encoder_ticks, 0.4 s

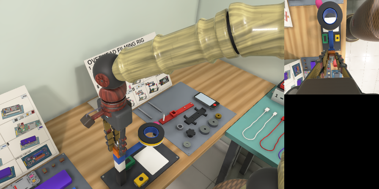R joints -26 -12 27 105 0 60 116, 419 188 207, 0 0 -100, -100 0 0, 25. Torso joints 63. Base. Camera 32 440 795, 57 -52 -64, -67 -74 0
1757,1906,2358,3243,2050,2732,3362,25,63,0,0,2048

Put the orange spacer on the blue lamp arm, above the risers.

1757,1906,2358,3243,2050,2731,3362,37,63,0,0,2048
